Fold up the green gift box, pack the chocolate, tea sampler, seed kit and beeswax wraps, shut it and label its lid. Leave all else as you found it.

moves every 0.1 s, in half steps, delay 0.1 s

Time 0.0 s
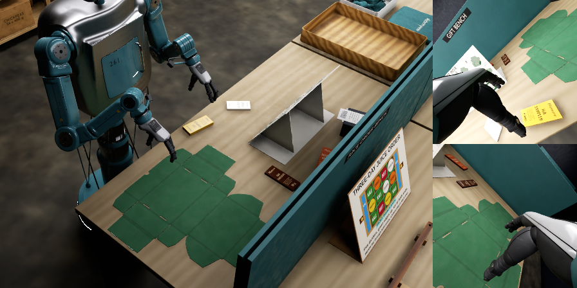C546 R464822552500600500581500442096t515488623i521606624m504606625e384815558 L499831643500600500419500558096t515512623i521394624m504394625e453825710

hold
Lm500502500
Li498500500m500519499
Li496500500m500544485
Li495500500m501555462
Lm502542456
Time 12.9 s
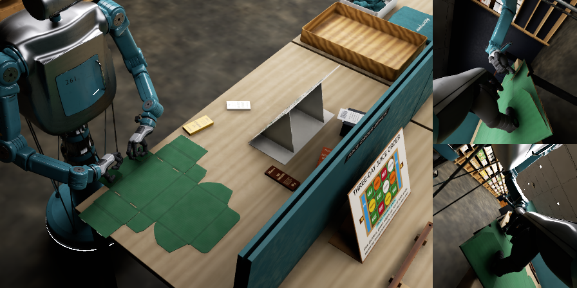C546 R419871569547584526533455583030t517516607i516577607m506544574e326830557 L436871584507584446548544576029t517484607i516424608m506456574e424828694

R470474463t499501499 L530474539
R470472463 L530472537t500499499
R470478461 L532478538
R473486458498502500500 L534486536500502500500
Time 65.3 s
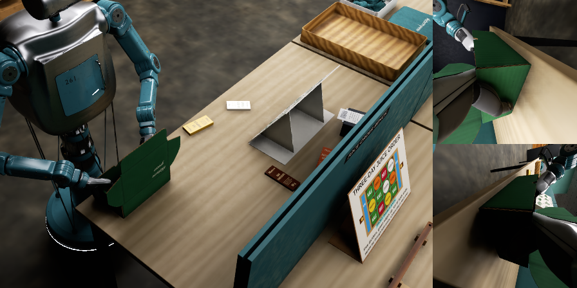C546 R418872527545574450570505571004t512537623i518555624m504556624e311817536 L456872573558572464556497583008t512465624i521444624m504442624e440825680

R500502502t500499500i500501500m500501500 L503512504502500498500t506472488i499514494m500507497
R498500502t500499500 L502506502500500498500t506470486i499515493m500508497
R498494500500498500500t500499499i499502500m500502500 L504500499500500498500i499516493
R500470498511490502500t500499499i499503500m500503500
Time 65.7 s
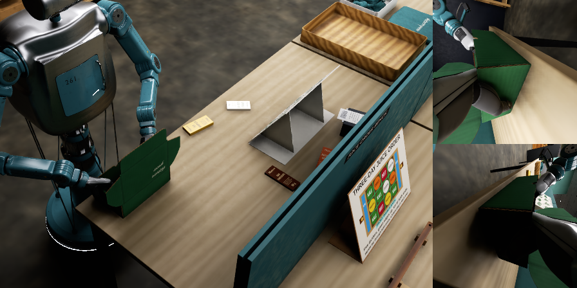C546 R417871527546574451569505572009t513533624i518557624m504557624e311817536 L456872574558573465556495583004t512462623i520444624m504443624e440825680

R499440496520484506500t500495499i499507500m500506500 L502500500500500498500
R490414502524488516500t501489500i501512501m500511501
R486400511525498522500t502491501i502510501m500510501 Lm501508496
R493400514525514515500i503507501
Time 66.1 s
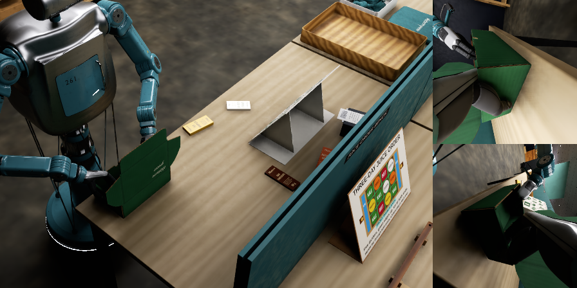C546 R415855529541585466564499577028t514525623i518567625m504568625e311806524 L456872573559573465556495583004t512462623i520444624m504443624e440825680

R503408514524526507500
R513424514520532500500i502501500
R517436513518534496500
R518442511518534496500
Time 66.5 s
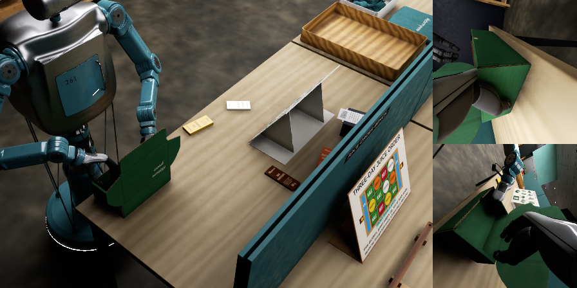C546 R417838532533590472579490560032t515523624i521570625m504570625e313806523 L456872574559573465556495583004t512462623i520444624m504443624e440825680

R518442511517534495500
R518444511517534495500
R518444511515536495500
R518444511515536495500
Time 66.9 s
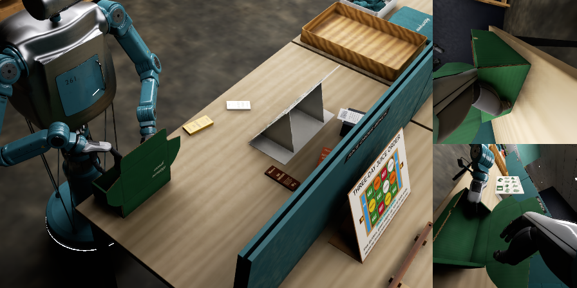C546 R421825534529592476591481536032t515523624i521570625m504570625e319810525 L456872574559573465556495583004t512462623i520444624m504443624e440825680

R518444511517534495500
R516444511517534495500e555522518
R517444513515534495500
R519444513515534495500
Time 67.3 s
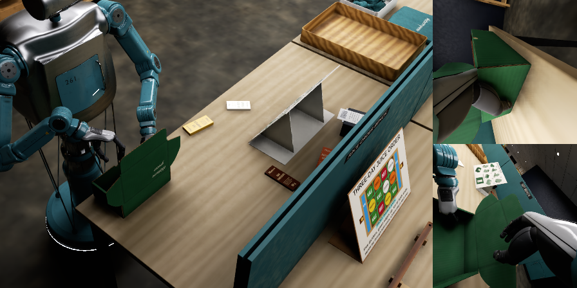C546 R424813537527594480596474509032t515523624i521570625m504570625e331814528 L456872574559573465556495583004t512462623i520444624m504443624e440825680

R522446510515536495500
R527450505513536495500
R531454502509536494500
R536460497507536495500
